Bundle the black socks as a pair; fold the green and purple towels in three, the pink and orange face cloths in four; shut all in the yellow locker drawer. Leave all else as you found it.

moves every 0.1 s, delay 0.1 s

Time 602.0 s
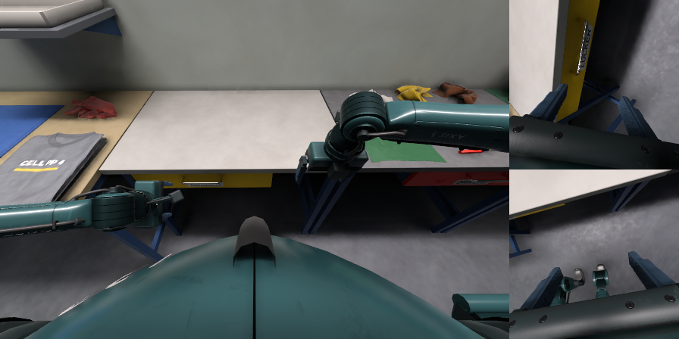C550 R543598323500599517600500501103e614538291 L435623323499581558500558419080e371550264 E500550

hold
hold
hold
hold
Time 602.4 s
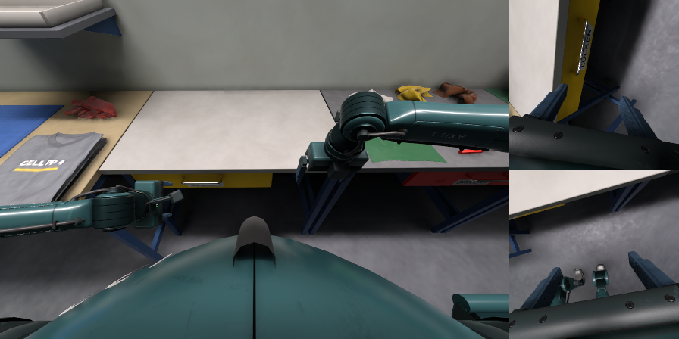C550 R543598323500599517600500501103e614538291 L435623323499581558500558419080e371550264 E500550

hold
hold
hold
hold
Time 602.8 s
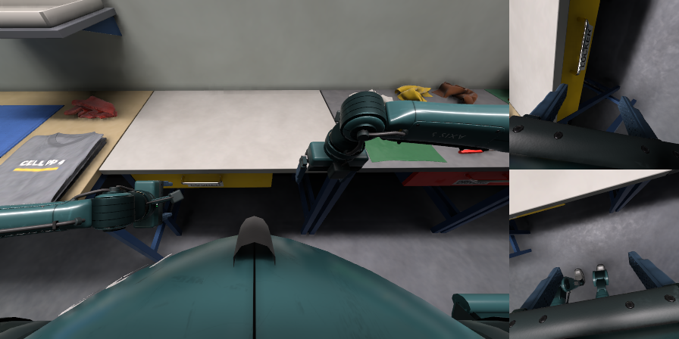C550 R543598323500599517600500501103e614538291 L435623323499581558500558419080e371550264 E500550

done
